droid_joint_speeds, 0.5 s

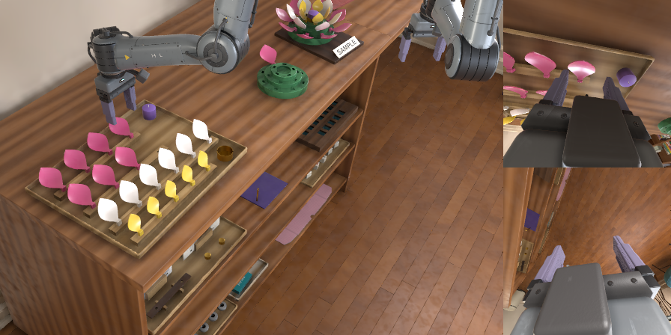R joints -26 -5 10 119 4 -92 -15, 273 -296 176, 0 0 -100, 0 -100 0, 94. L joints -7 4 63 79 -54 -81 39, 190 547 77, -5 -7 -100, 75 -66 1, 67. Torso joints 675. Base. Camera -1084 437 1071, 71 -14 -69, -14 -99 6

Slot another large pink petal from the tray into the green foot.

[0.00, 0.00, 0.00, 0.00, 0.00, 0.00, 0.00, 0.00, -0.01, 0.05, 0.00, -0.06, 0.02, 0.03, -0.01, 0.29, 0.001, 0.000, 0.000, 0.000]
